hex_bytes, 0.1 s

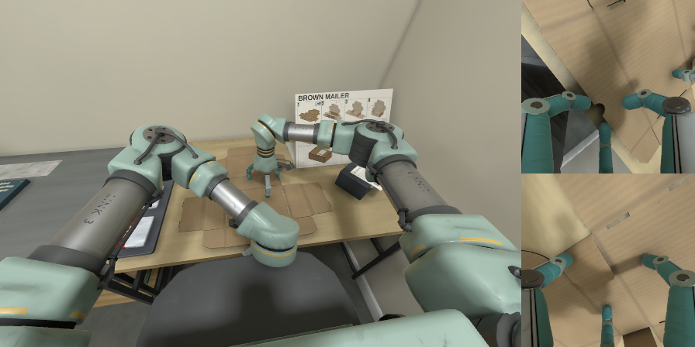R 17 517 459, 0 100 0, -78 0 -62, 111, tips 0 -65 146, 53 32 146, -56 31 147. L 8 516 234, -7 91 42, -15 -42 89, 47, tips 0 30 132, 27 -20 133, -25 -20 133. Base. Camera 534, 0 71 70, 100 0 0

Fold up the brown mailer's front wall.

8008008008008008003AA8008008008008008008008008007FE8377D77E57E480BC5C8008008007FA811804800800800800800800
